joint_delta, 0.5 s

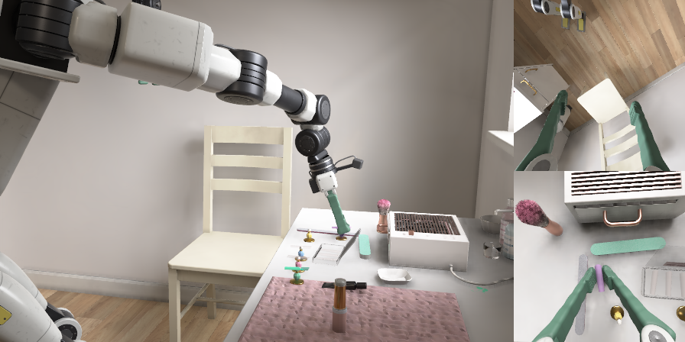R joints 105 7 -101 33 -63 -15 -27, 782 -272 33, 27 -21 -94, -61 -79 0, 12. L joints 0 137 35 109 -72 36 141, 506 415 411, 0 0 -100, 0 100 0, 124. Torso joints 441. Camera -96 -1276 449, 51 84 -19, 85 -52 0

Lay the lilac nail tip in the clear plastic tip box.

R496525486589519419556498 L499501500499500500500500
